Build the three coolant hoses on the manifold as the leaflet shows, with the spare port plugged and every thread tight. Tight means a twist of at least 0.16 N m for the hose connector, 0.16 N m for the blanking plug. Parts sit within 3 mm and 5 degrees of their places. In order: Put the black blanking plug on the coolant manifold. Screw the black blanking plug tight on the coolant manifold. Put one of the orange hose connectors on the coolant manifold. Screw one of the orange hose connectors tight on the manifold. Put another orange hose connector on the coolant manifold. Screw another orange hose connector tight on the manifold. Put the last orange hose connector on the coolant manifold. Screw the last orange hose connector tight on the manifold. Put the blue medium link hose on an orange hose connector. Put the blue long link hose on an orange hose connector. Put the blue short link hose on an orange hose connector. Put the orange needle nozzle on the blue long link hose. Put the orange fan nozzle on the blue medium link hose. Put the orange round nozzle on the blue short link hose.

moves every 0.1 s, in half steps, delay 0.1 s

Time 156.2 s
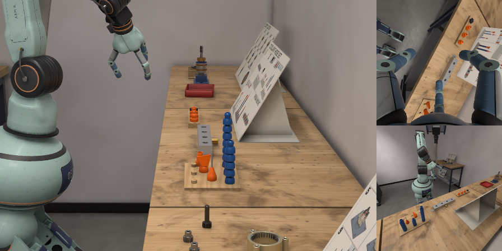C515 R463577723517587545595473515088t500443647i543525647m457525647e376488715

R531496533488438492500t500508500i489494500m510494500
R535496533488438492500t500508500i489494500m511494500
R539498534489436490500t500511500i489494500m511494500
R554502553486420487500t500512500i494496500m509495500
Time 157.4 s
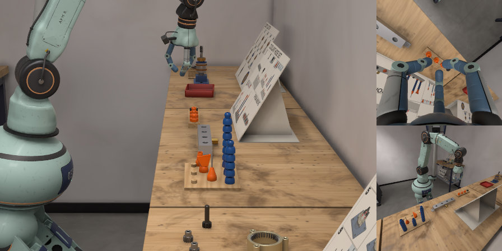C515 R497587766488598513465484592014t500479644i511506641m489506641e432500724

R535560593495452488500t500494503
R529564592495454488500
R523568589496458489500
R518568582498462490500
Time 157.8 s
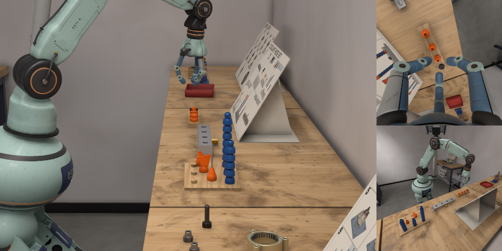C515 R505600786493600504432492573036t500474647i522513646m478513646e443511739

R511566572498468490500
R507556559497474492500
R505544545498482495500
R503532530500488496500
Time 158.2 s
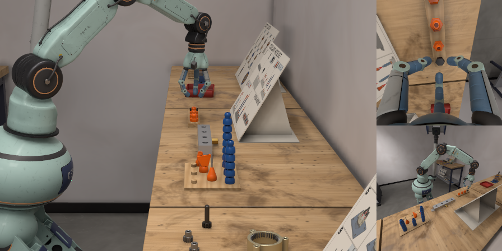C515 R507614801498600500417498555036t500474647i523513646m477513646e447521749

R502522519502492496500
R500510509
hold
hold
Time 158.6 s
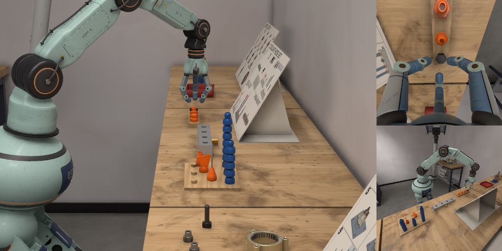C515 R508618805500600500414500551036t500474647i523513646m477513646e448523751

hold
R497518501498500499500
R494534504498498499500
R494540504
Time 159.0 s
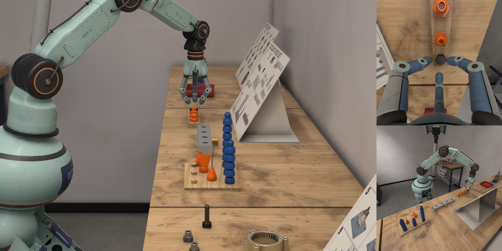C515 R507621805500600499414500551036t500474647i523513646m477513646e448524752

R498532499
R499518497
R500506500
hold
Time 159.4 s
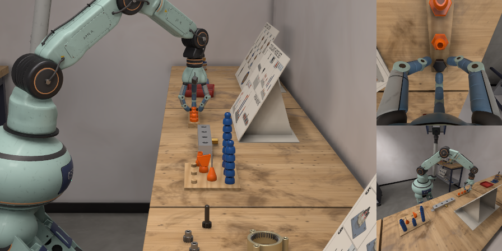C515 R507626805500600500414500551036t500474647i523513646m477513646e449526753

hold
Rt500506499i496498500m504498500
Rt500506499
Rt500505500i496498500m504498500
Rt500504500i496497500m504498500
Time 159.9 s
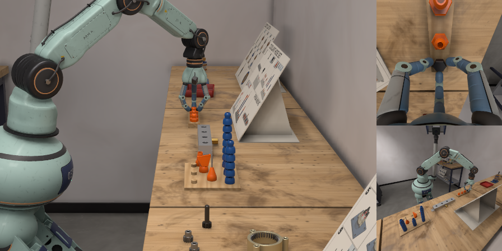C515 R507626805500600500414500551028t500479646i520512647m481511646e449526753

Rt500499500i501500500m501499500
Rt500505498i493495497m507495497
Rt500512495i484491492m515491492
Rt500517492i478488488m521488488
hold
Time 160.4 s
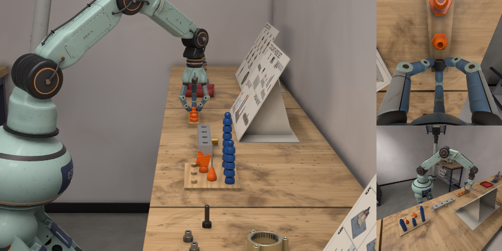C515 R507626805500600500414500551024t500481646i518511646m482510646e449526753

Ri480488488
Rm520490489
hold
hold
hold
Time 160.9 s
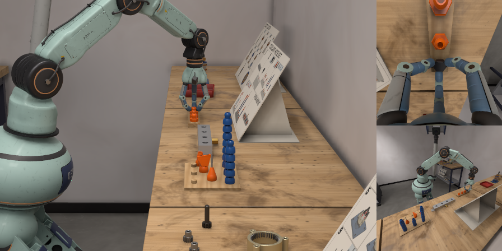C515 R507626805500600500414500551024t500481646i518511646m482510646e449526753

R500498500
R500486500
R500470500
R499450497
R500438491
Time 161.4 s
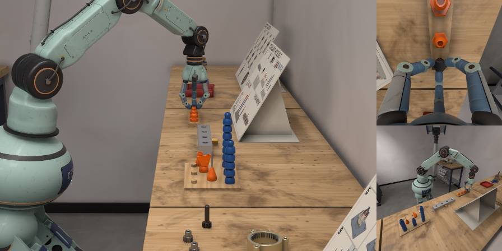C515 R507621805500600500414500551024t500481646i518511646m482510646e448523751

R503436462
R506446425
R506468401
R507490390
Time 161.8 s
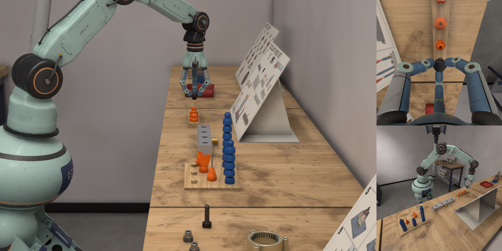C515 R507609794501600500414500551024t500481646i518511646m482510646e444513741

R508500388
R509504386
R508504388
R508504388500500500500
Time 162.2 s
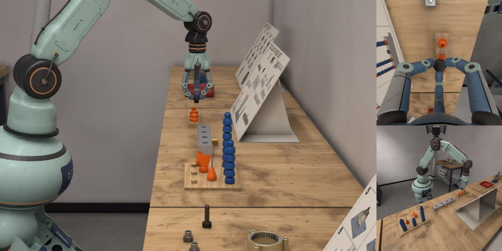C515 R509609769500600500414500550024t500481646i518511646m482510646e441507729

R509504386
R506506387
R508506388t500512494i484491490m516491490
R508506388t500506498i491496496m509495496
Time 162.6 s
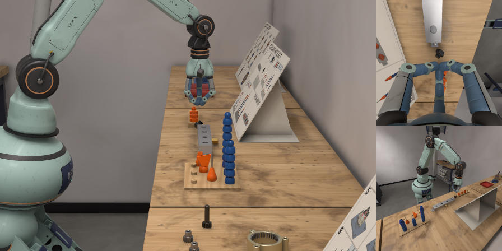C515 R511610744500600501414500550000t500492641i506503639m494503640e439503719

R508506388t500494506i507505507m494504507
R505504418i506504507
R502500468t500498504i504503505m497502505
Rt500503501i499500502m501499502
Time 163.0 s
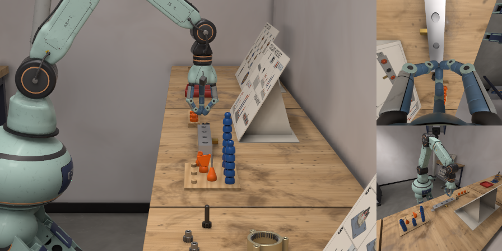C515 R512611723500600500414500551009t500487646i511506646m490506646e439503713

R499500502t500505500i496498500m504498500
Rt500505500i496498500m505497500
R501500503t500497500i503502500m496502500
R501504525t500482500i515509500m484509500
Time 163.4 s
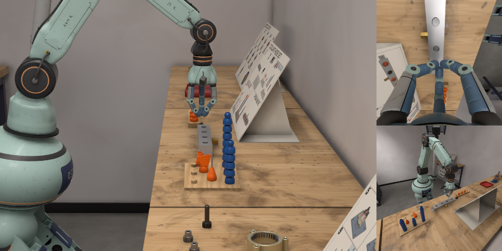C515 R512611724500600500414500550002t500492647i508505647m493504647e439503714

R500508549t500470500i525515500m474515500
R502510561t500470500i526515500m474515500
R502512563
R502512563
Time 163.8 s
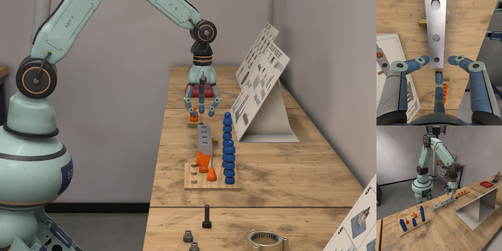C515 R512613734500600499414500550060t500461647i532519647m468518647e441505718

R501510563
R501510563
R502510559
R501506538
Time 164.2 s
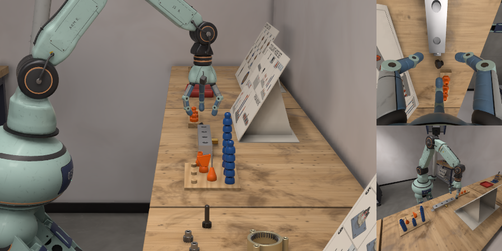C515 R513615748500600499414501550072t500456647i538522647m463521647e444507724

R500502513
hold
hold
R503502504496518507500t500504500i497498500m502499500
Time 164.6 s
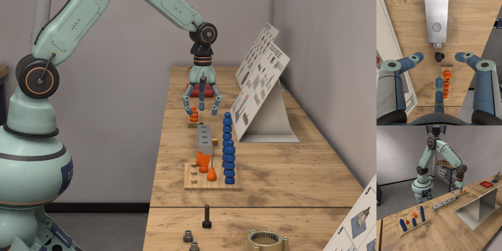C515 R513616751500600500414500550072t500456647i538522647m462521647e444508724

R505504509491538514500t500507499i492495499m509495498
R506506510489544517500t500503500i497498500m502499500
R506506510489544517500t500510498i488493497m512493497
R505506509490544515500t500499500i502501500m497502500
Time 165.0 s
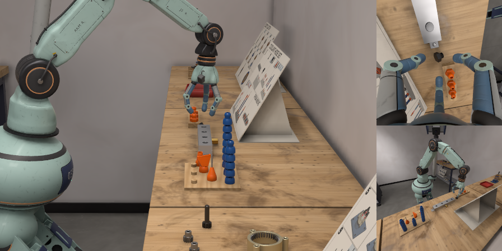C515 R513617753489599495431496572061t500461646i533519646m467519646e450514728

R505506509492542516500i503502501m497502501
R505506509491544518500
R505506507489544517500
R505508509490544515500t500499500
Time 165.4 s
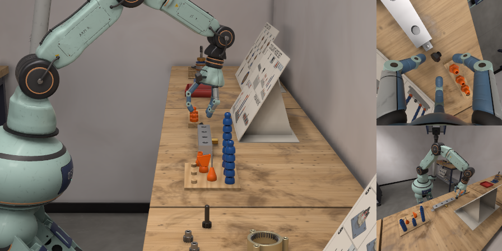C515 R514618755475597494459495591063t500460646i534520647m466520647e457522730

R505508509492544516500
R505506507491542518500
R505506507490540515500
R503504504496526509500
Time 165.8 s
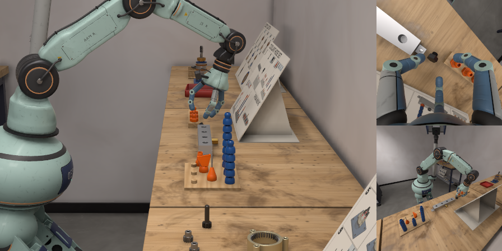C515 R514619757463593498488498599064t500460646i535520647m465520647e462528731

R499500502498508504500
R500500500
hold
Ri491495500m508495500
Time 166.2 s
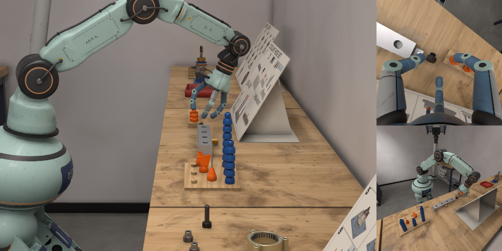C515 R515619757459591499499500600064t500460646i535520647m465520647e464531731

Ri493496502m507496502
Ri493496502m507496502
Ri493496502m507496502
Ri492495501m509495501
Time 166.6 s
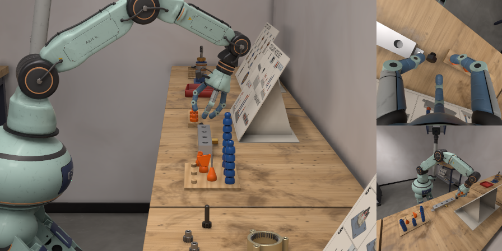C515 R515619757459591499499500600054t500460646i528516649m472516649e464531731

Ri490494499m510494499
Ri489494498m511494498
Ri489494497m511494497
Ri492495498
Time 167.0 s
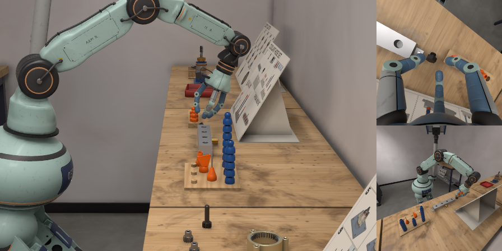C515 R515619757459591499499500600036t500460646i517510648m484510648e464531731

hold
hold
hold
R500518500502498501500
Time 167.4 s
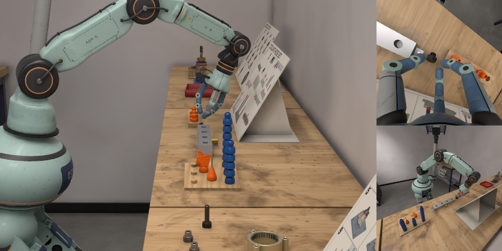C515 R515619757459591499499500600027t500460646i510506646m489506647e464531731

R501536498
R501538498500498500500
R500530500
R500524500
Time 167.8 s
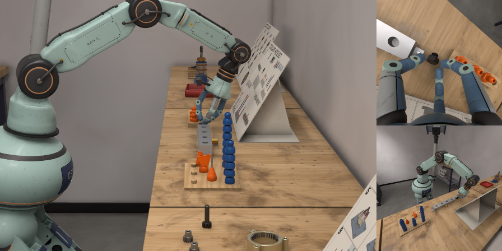C515 R515627757459591499497500600027t500460646i510506646m489506647e466534732

R500522500
R500514500
hold
hold
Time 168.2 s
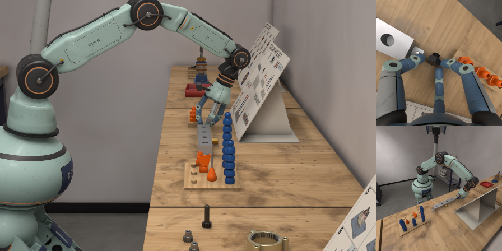C515 R515629757459591499498500600027t500460646i510506646m489506647e466536732

Rt500509500
Rt500512502
hold
Rt500506501
Ri499498500
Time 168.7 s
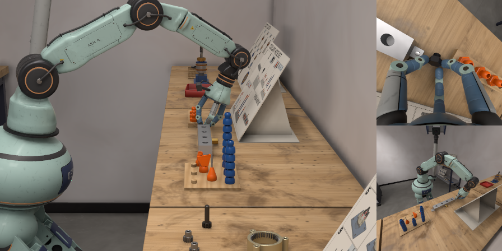C515 R515630757459591499497500600021t500469648i511507647m489506647e466536732

Ri498497499
Ri497495499
Ri496493498
Ri496492497
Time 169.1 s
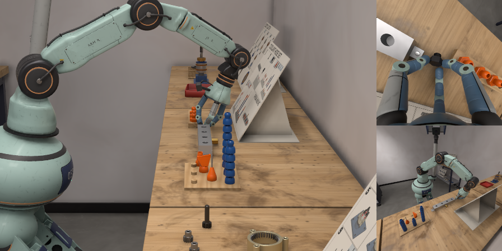C515 R515630757459591499498500600021t500470649i511507648m489506647e466536732

hold
hold
R500492500
R500484500
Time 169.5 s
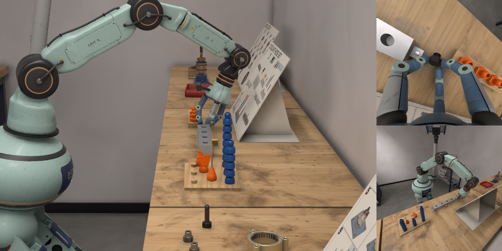C515 R515629757459591499498500600021t500468649i510506647m489506647e466535732

R500474500
R500466500
R500458500
R500456496498502499500
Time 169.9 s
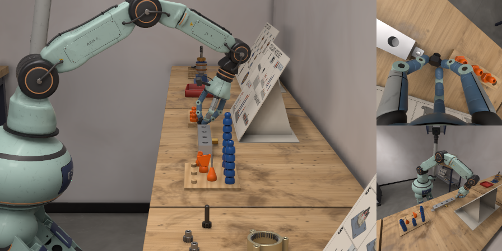C515 R515623757459591499498500600021t500468649i510505647m490506647e464532731

R502466479487512494500
R502478459475524488500
R502486441464534482500
R503490430460540478500
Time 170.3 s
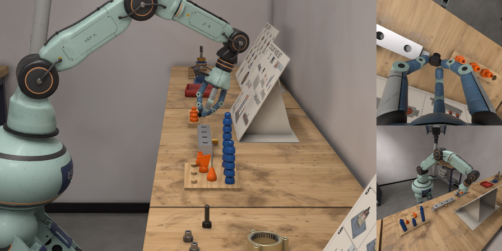C515 R515616750465593492511512599021t500468649i509505647m490506647e460525729

R504492428461542474500
R503492430462540473500
R502494432466538470500
R500498436468536469500
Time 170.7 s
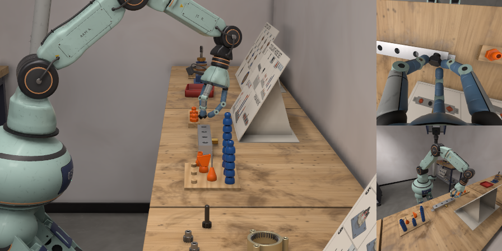C515 R516615734478594474545533583021t500468649i509505647m490506647e455518726

R499498437472536466500
R501498443475532464500
R499496446480530464500
R499498448482530464500
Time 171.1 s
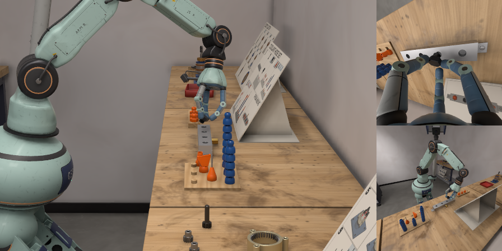C515 R517614720494592460573531561021t500468649i509505647m490506647e449512723

R499500453485528462500
R496500458490526462500
R494500466492524465500
R493500472495520469500
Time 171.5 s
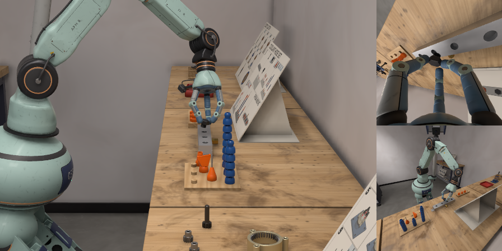C515 R517614710510587452590513541021t500468649i509505647m490506647e444507720

R494500479500516473500
R493502483502512479500
R495502488501508485500
R498502495500504491500
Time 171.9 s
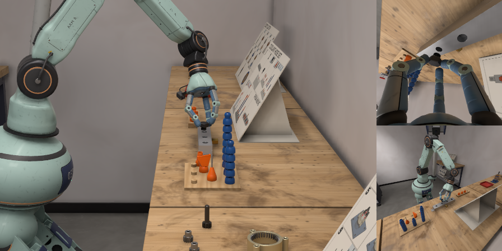C515 R516614706520584450595495531021t500468649i509505647m490506647e440504719

hold
R500500500500502500500
hold
hold
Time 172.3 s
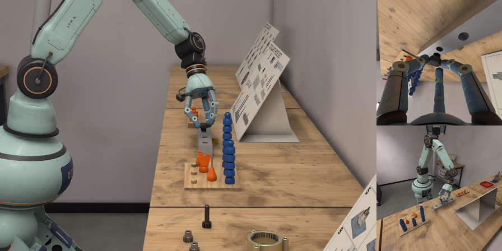C515 R516614705522583449595493529021t500468649i509505647m490506647e440504719

R500508500498500499500
R502514501497500501500
R504516502497500501500
R504516502496500500500
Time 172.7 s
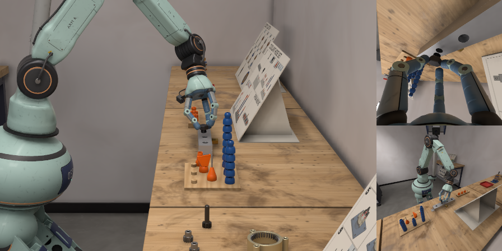C515 R516616705521583448595494529021t500468649i509505647m490506647e442506720

R502510501
hold
hold
R501502498
hold
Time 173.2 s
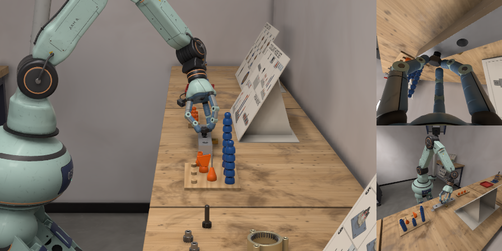C515 R517618705521582447595494529021t500468649i509505647m490506647e443507720

R501506498
R501510498
R500510500
R500508500
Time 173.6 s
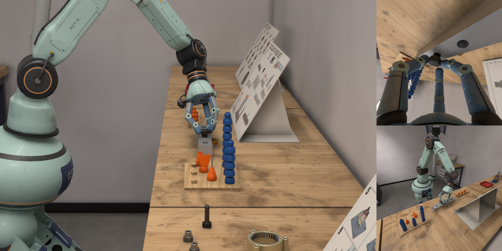C515 R517620705521582447595494529021t500468649i509505647m490506647e444507721

R500506500
R500502500
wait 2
Rt500503499i501500500
Rt500501500i501500500
Rt500499500i501500500m499501500
Rt500496500i502501500m497502500
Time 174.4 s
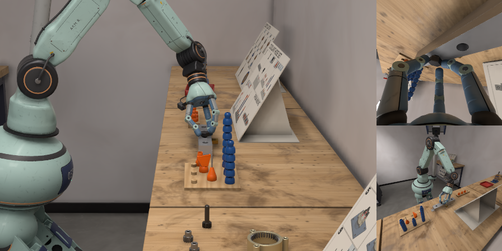C515 R517621705521582447595494529022t500468649i510507647m490506646e445508721

Rt500495500i504502500m495503500
Rt500487498i522512499m481511500
Ri523512499m479512500
Rt500497498i520511500
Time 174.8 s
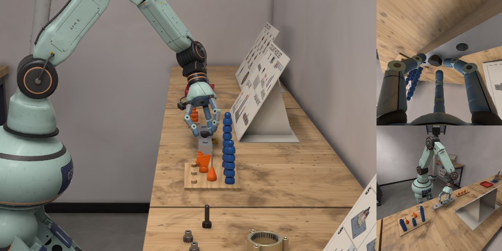C515 R517620705522582447595494529048t500456648i520513645m475515647e445508721

Rt500504499i518509501
Ri517508502
Rt500503500i518508502
Ri519508503
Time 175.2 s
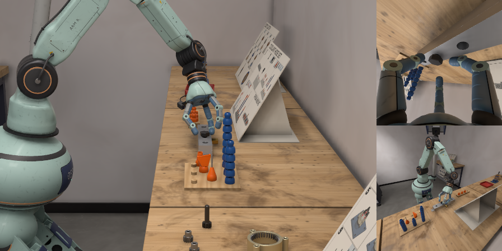C515 R517620705522582447595493529061t500460647i530521645m467520646e444507720

R500504500t500501500i514503502
R500498500i507499501
R500494500i502497501
R500488500i499496500
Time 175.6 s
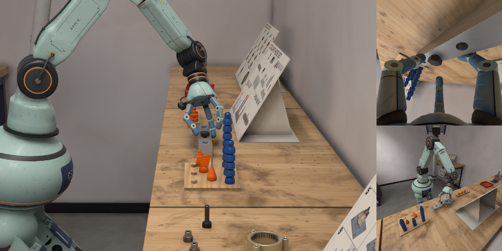C515 R517620705521582447596494529069t500461647i543525647m466520646e445508721

R498482499i496495500
R498478499i494495500
R499476502501498503500i494495500
R500476500501488512500i494498499
